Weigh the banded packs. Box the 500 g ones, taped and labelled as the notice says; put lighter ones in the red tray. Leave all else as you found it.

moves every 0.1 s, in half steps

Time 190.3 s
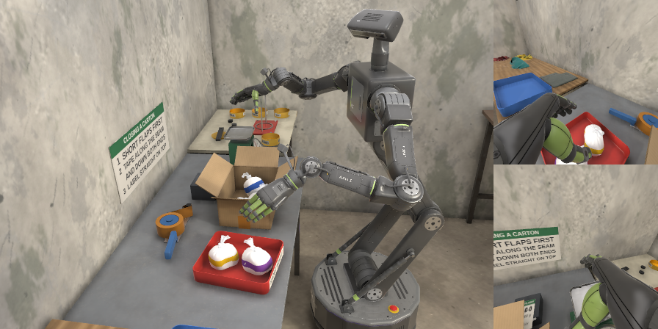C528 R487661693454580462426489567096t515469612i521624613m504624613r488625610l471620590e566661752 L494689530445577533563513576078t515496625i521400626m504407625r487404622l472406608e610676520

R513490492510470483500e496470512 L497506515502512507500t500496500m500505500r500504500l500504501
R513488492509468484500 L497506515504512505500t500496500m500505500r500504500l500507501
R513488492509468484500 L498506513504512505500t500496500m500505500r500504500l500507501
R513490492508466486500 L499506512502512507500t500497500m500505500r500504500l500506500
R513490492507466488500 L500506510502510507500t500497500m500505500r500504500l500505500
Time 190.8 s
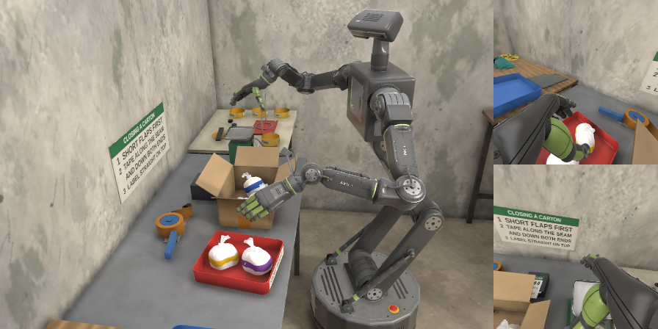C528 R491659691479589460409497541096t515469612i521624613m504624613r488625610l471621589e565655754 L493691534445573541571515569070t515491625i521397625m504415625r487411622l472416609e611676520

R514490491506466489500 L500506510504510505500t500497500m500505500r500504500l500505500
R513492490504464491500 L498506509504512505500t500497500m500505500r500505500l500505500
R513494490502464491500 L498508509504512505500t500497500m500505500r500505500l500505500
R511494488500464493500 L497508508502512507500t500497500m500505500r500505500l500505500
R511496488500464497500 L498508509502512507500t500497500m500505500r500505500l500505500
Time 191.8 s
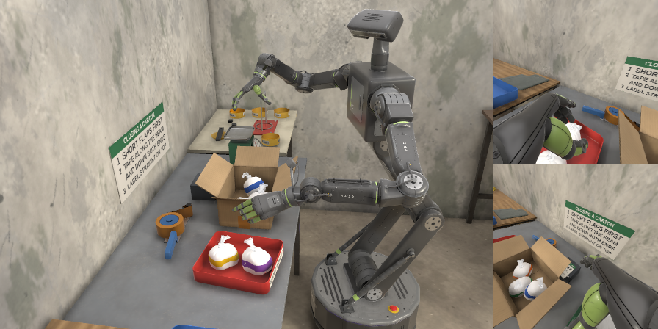C528 R497657684514591460404503474096t515469612i521624613m504624613r488625610l471621589e563653753 L491696539448564557582519554053t515482625i521397625m504430625r488425622l472432609e612670516

R508504486490466507500 L501508508504512505500m500505500r500506500l500505500
R508506486488466509500 L500506507504510505500t500496500m500505500r500506500l500505500
R507508488489468512500 L500510507504510505500t500496500m500505500r500506500l500505500
R504508488488468513500 L500510507502510507500t500496500m500505500r500506500l500505500e488488496
R504510488485470517500 L500510507501510506500t500496500m500505500r500506500l500505500e492512507
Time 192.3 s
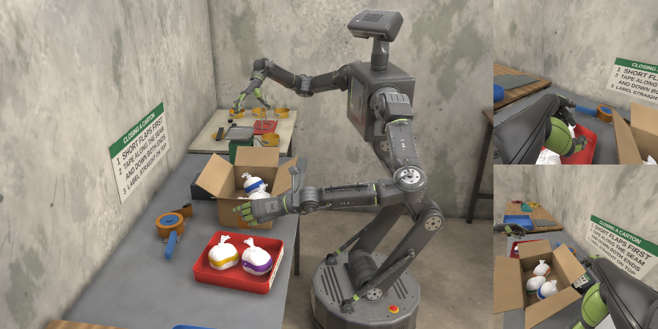C528 R498659679519588456417491445096t515469612i521624613m504624613r488625610l471621589e563658751 L491699541451559564586522546044t515477625i521397625m504438626r488435622l472440609e610665514

R506514489484472518500 L500510507502512504500t500496500m500505500r500506500l501505500e495540521
R503518492485476521500 L500512510504512505500t500495500m500506500r500506500l501505500e496552529
R503518492483478523500 L502510511504512508500t500495500m500506500r500506500l500504500e495550531
R505522494482480524500 L500510513502512507500t500495500m500506500r500506500l500503500e492544531
R504524495481482526500 L500512513502512507500t500496500m500505500r500506500
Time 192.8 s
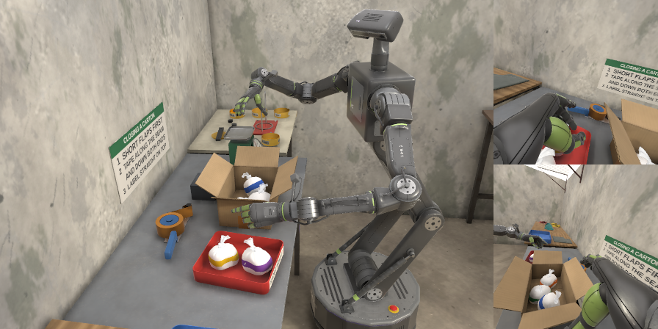C528 R499664676513584447436466431096t515469612i521624613m504624613r488625610l471621589e567667749 L490703544455555571589525537033t515470625i521397625m504447626r487444622l472447609e609676520

R504526495480486527500 L500510513502510504500t500495500r500505499
R504530495480490530500 L502512514502510504500t500495500
R506534499482494531500 L502510514504508505500t500495500
R506536499482498531500 L504512518504508505500t500495500
R506540499483502533500 L503506520500506503500t500495500
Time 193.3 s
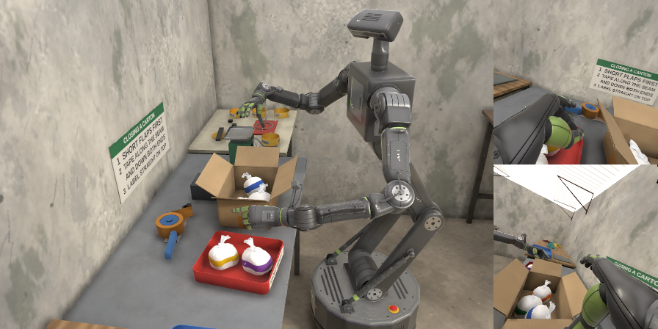C528 R498671675497575434453441435096t515469612i521624613m504624613r488625610l471621589e576680745 L490706547459551575591528530025t515464625i521397625m504450626r487449621l472447609e606683527

R507544498485506534500 L503506522500504503500t500495500
R508546499486510532500 L503506522500504503500t500498500r500495501l499496500
R508548499489514532500 L505506521t500494498i500503501m500501499r500481500l500481500
R506552495493516530500 L505504521500502500500t500498499i500502500m500500499r500492501l499490501
R504556488495518526500 L505504521i500503500r500506500l501506500
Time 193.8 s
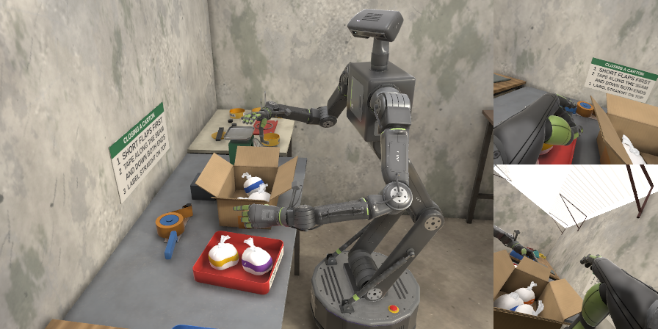C528 R499685674467559426470420449096t515469612i521624613m504624613r488625610l471621589e590694736 L491708553461550577592530527017t516457624i521400626m504450625r487436622l472434610e606686529

R497554473 L504504518i500501499r500506500l501507499
R492548457499504504500 L505502516r500507499l501509499
R490534453 L504502515i500496498r500505499l501504499
R492520457 L503500517r500505500
R492492464503498500500 L506484522t500498499i500493498r500487501l499489501
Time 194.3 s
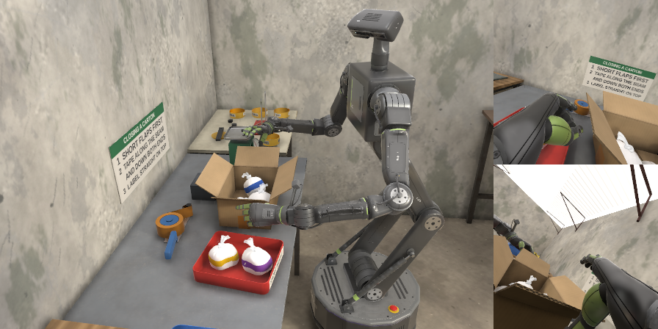C528 R496696664460556427473417451096t515469612i521624613m504624613r488625610l471621589e592701725 L492710557461550577592530527015t516457624i521405627m504449625r487448622l473447609e607687530

R492468467506498499500 L508468526498500499500t501490497i500498500m500502499r500479500l500479500
R489456462514496495500 L509460529495502496500t501484493i500502501m500504498
R486460455520494493500 L509460532494502495500t501484493i500505501m500505498e497446453
R482466450523492492500e430462518 L508462533492502494500r500498500
R482474447523492492500 L508466536490500493500t500498499i500499500m500502499
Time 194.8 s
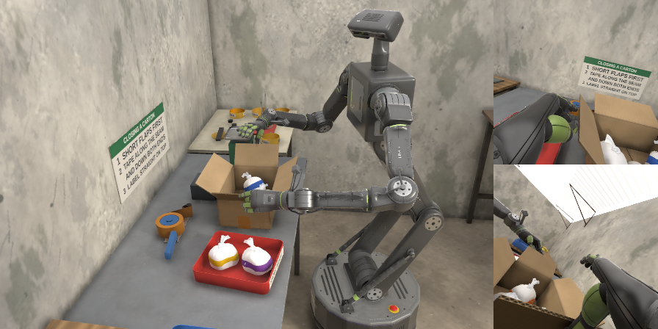C528 R493688652466568435471426439096t516469612i521624613m504624613r488625610l471621589e579695728 L494701565464555575593528524000t517442618i520409628m504453624r487428622l472426609e607675520

R482484444524492491500t499501500 L510470540490500493500t499509504i500492498m500498501
R483494443524492491500 L515474543490502493500t499505502i500495499m501500500
R483500443523492492500 L514480548492502491500t500498499i500501500m501502499
R484508444523492492500t499501500 L513486550492502491500t500503502i500498500m500499500
R485516447524492491500 L513492550490500493500t499504502i500496499
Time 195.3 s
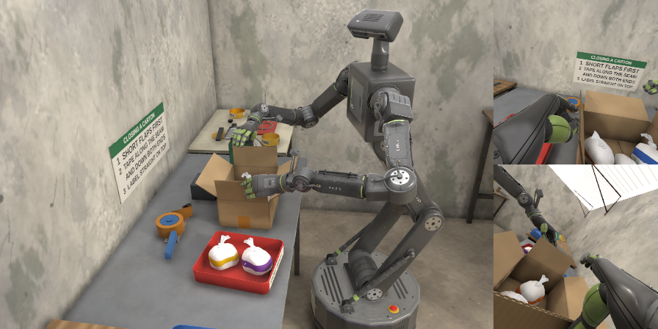C528 R488688637477584450471445421096t515469611i521624613m504624613r488625610l471621589e561686722 L496695576469564570595523521000t517443618i520409628m505452624r487428622l472426609e604667515

R485522449524492491500 L513498550489500492500t499507503i501493498
R486530452523492492500 L513506550489502492500t499500500i500499500m500501500
R488536456523492492500 L513512547490502493500t500496498i500502500m500502499
R489542462523492492500t500503502 L512520544490502493500
R489546467523492492500t499504502 L510526540489502492500t499500501i500499500
